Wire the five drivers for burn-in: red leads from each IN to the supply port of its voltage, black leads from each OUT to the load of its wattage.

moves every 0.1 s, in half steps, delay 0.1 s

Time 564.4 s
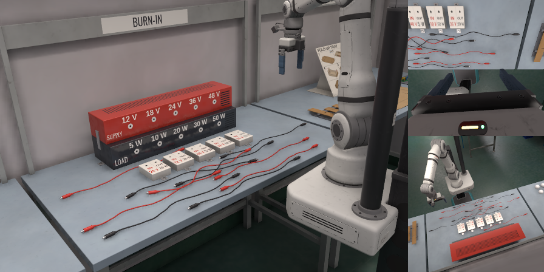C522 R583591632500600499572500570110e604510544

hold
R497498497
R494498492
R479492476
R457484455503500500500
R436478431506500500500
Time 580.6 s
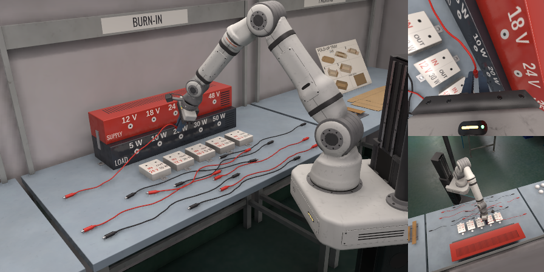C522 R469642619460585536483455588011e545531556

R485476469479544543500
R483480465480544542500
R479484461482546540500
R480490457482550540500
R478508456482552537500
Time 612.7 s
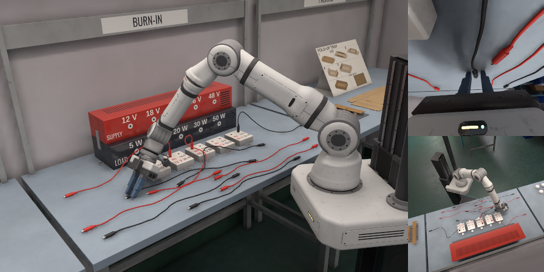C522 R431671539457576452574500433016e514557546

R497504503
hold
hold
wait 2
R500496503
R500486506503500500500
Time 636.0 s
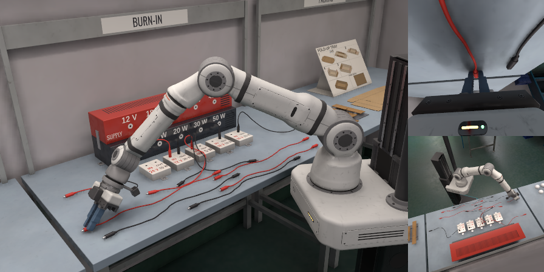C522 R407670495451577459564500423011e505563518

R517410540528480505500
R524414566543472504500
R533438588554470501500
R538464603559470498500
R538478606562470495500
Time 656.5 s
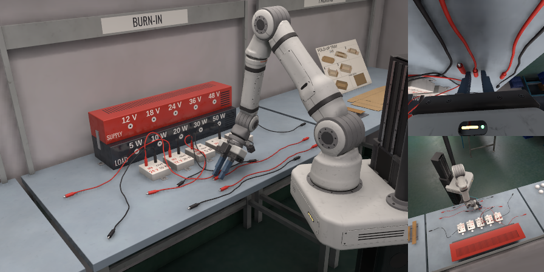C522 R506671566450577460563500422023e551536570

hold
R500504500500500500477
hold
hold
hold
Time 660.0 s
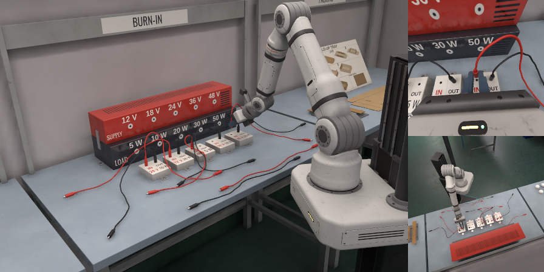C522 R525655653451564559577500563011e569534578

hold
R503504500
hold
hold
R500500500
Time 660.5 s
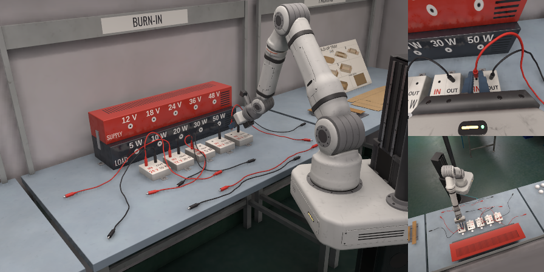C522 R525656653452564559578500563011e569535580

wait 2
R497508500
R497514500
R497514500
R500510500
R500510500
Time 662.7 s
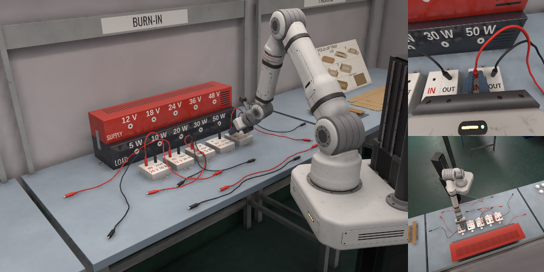C522 R525662653452565559578500563011e567539584

R500504500501500501512
hold
R500502500
hold
hold
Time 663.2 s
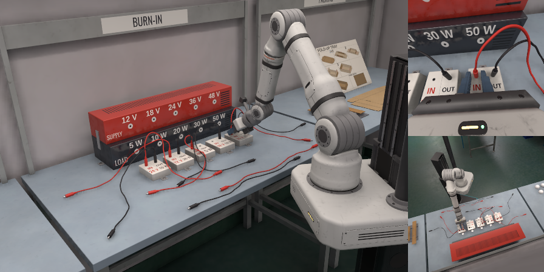C522 R525663653452564559578500563023e567539584

hold
hold
R505494494
R512484484
R528460464500498497500
R546434444500496492500
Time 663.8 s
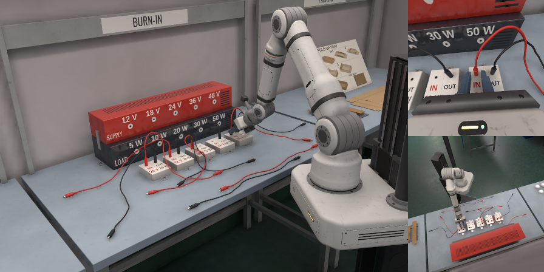C522 R527660650452564559577500563023e568538583

R557414433500488476500
R558408428501478460500
R563432420498472446500
R572464414493470437500
R569492420490470434500
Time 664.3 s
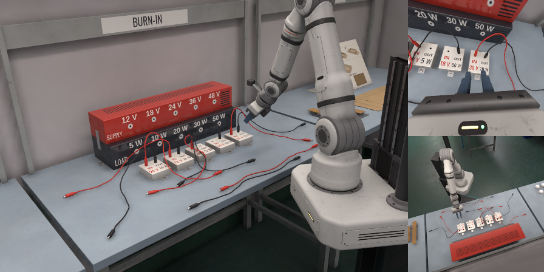C522 R543640630466579552561477576023e580517556

R564508425491470437500
R557516433489470438500
R551518439491470440500
R546518444491470440500
R542516452492468441500
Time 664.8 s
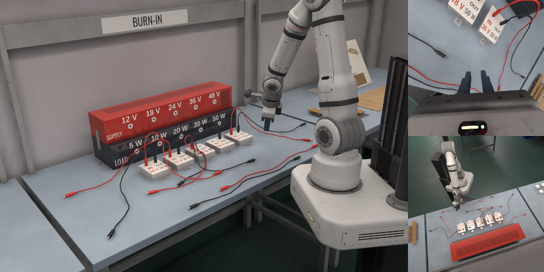C522 R559642611503592540518461590023e582512541

R538516459494468442500
R534514463494468442500
R533516462492466444500
R535522462491468445500
R534540472487470444500
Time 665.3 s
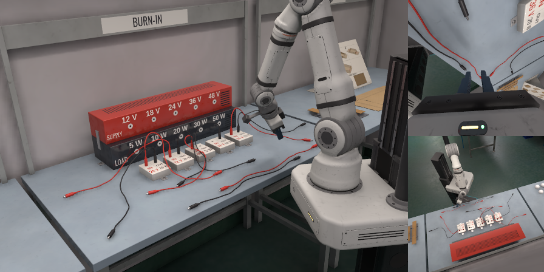C522 R569647600539583540469471590023e574514543

R532558483484474444500
R529558486487480455500
R529544483490488469500
R522526488494494483500
R510514495
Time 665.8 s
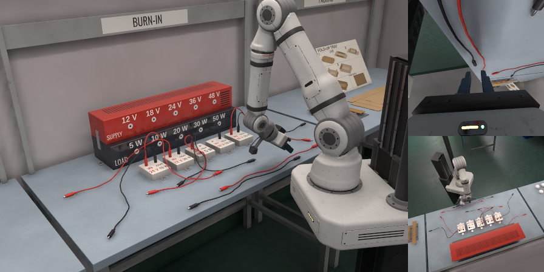C522 R578659595562567541446499584023e553527558

R503506497
R503502497
hold
hold
R500500500
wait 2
R500498503499500501500
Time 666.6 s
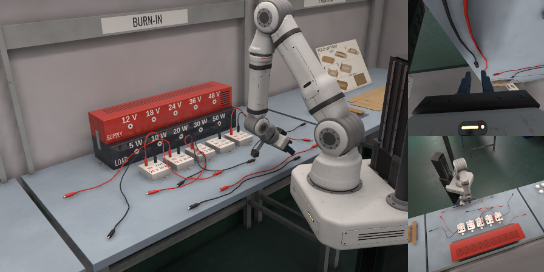C522 R578661595562567541445500584023e551529560

R502496504497502503500
R503496506492510512500
R503496506487514520500
R502496507491510516500
R500496506497504509500
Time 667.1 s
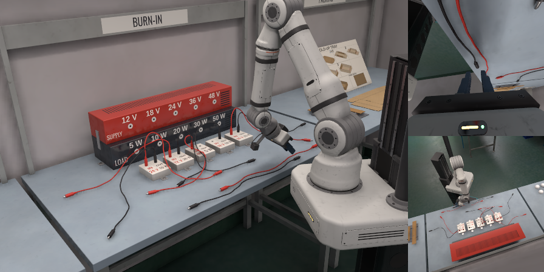C522 R579660596558575532451500587023e558526560

hold
R501498501
hold
hold
hold
R514516508
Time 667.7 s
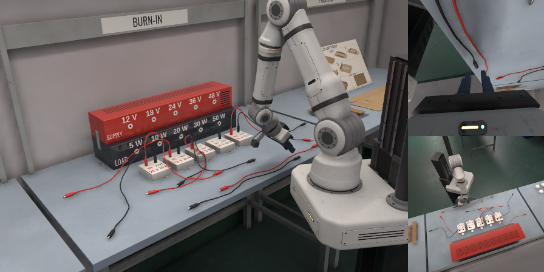C522 R579659596556577531452500588023e561524559

R530530514
R535536518
R533534517
R525530512500500500500
R513524507
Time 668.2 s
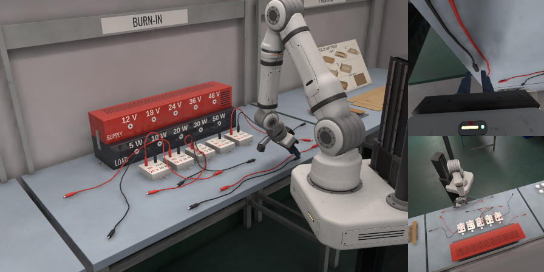C522 R586666600556577531452500588023e561530569

R503516503
R500510500
R500506500
hold
hold
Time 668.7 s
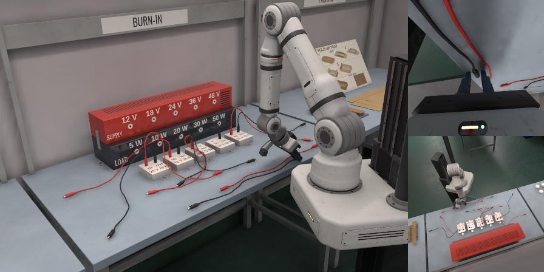C522 R587671601556577531452500588023e560533573

R500500500500500500491
hold
hold
hold
R500500500500500500503
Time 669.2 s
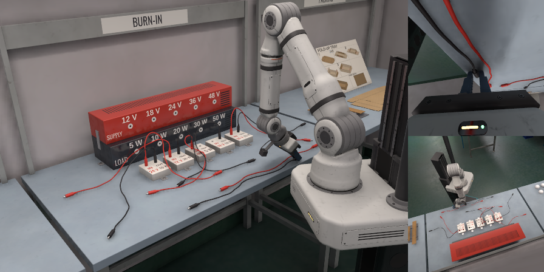C522 R587671601556577531452500588014e560533573

hold
R499502501
hold
R499504501
hold
R499504501500500500483
hold
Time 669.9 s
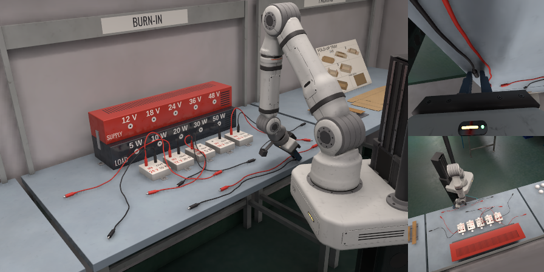C522 R587671601557576531452500588017e559534573

hold
hold
hold
hold
hold
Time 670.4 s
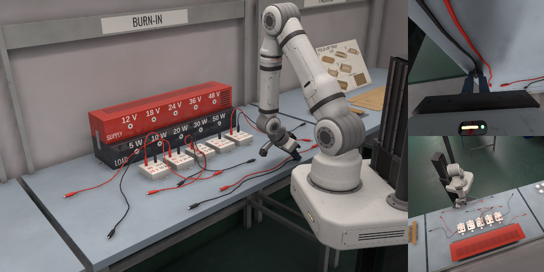C522 R587671601557576530452501588011e559534573

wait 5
R497498503
R495486506502500504500
R488454508506508511500
R478424509512516522500
R458414513518524539500
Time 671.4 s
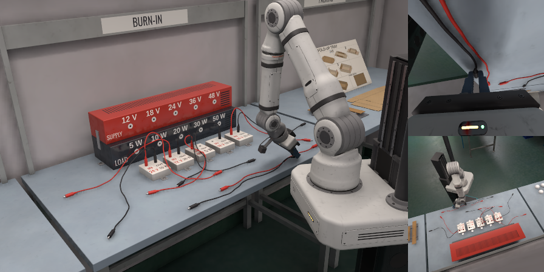C522 R586666602555578531454497589011e563529569

R436420517522530553500
R412444519518532560500
R395468520512532563500
R388480524507532563500
R386480526505532565500
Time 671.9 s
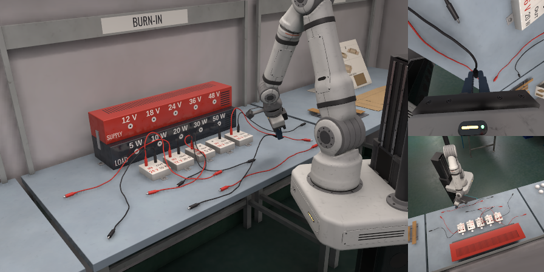C522 R566649606523591534490467594011e577515547

R386478526505532568500
R386478526504532566500
R386478528505532562500
R386480528507530561500
R384480526508528556500
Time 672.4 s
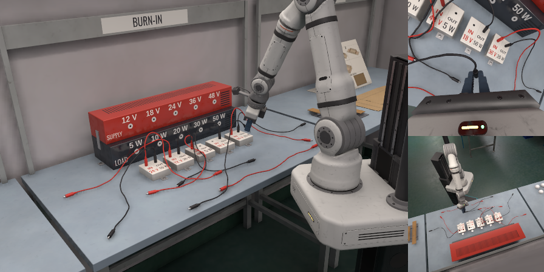C522 R536642614478589539538471588011e577514545

R384480526508526553500
R382486527507524548500
R382494527509522544500
R393520524507520534500
R409550519504520525500
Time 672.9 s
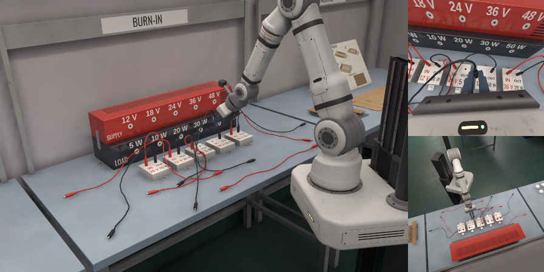C522 R504637622452568555568490572011e565519551

R441572514499516516500
R475578504497510506500
R496564499
R500542497
R499522499500500500500
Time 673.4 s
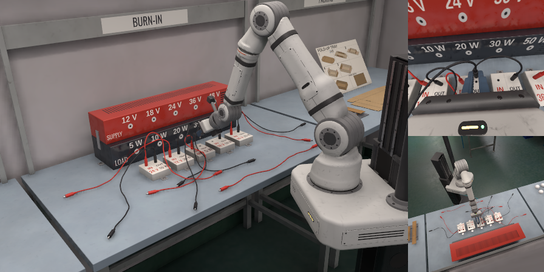C522 R491653625451562562578499563011e548532562

R499510499
R501506499
hold
R500502500
hold
